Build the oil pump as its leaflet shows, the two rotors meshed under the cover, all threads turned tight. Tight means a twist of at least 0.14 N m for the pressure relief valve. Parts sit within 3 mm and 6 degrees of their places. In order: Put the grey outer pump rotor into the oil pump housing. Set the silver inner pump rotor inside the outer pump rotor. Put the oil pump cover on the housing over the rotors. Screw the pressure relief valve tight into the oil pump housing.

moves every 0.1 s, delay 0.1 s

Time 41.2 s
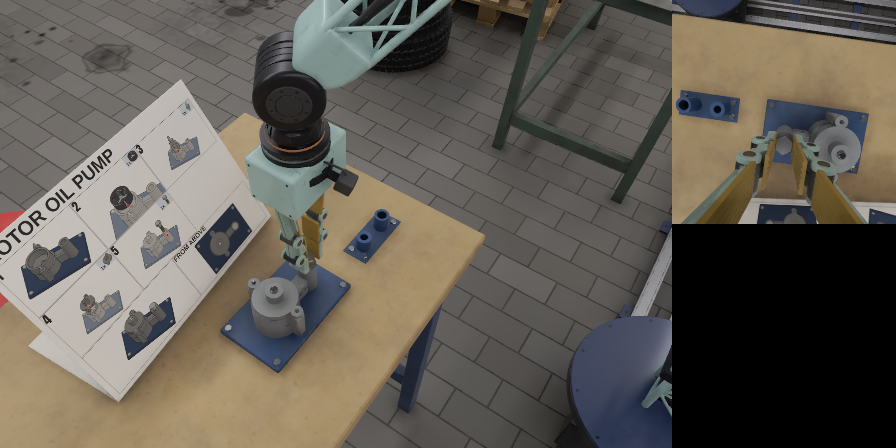C550 R486687394502600501441502419024e574525392

R500502500500536500500
R500502500500542500500
R500502500500542500500
R500502500500543500500
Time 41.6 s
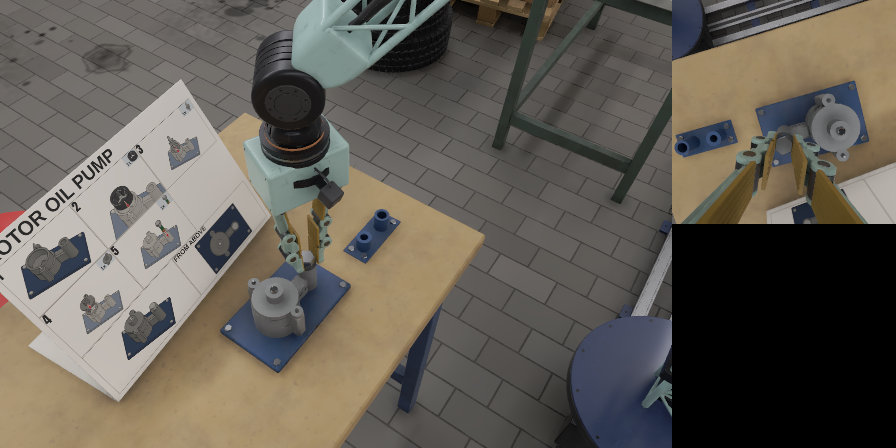C550 R486687394502600500409502458024e574526392

R500502500500543500500
R500502500500542500500
R500502500500542500500
R501502500500542500500
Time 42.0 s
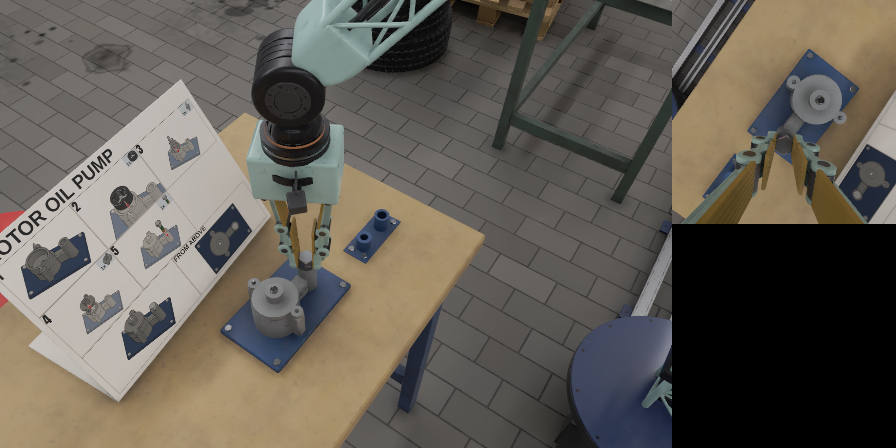C550 R486687394502600499402502520024e574526393

R501502500500541500500
R501502500500541500500
R501502500500540500500
R501502500500541500500
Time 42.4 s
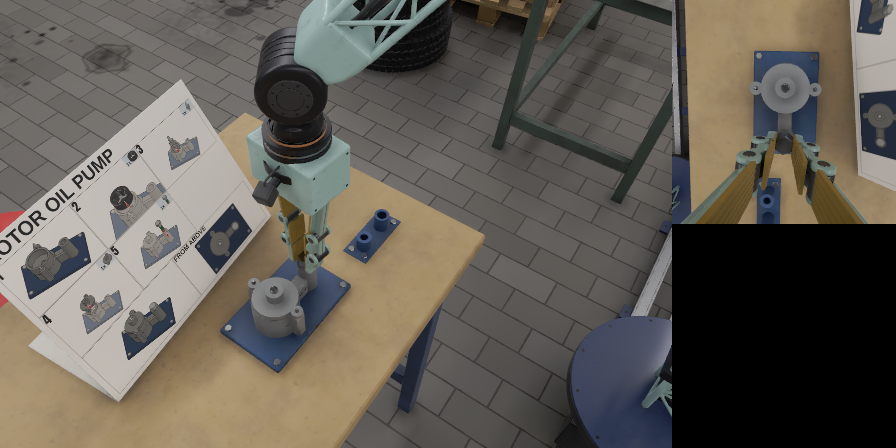C550 R486687394501600498432502574024e574525394

R501502500500541500500
R501502500500541500500
R501502500500540500500
R501502500500539500500
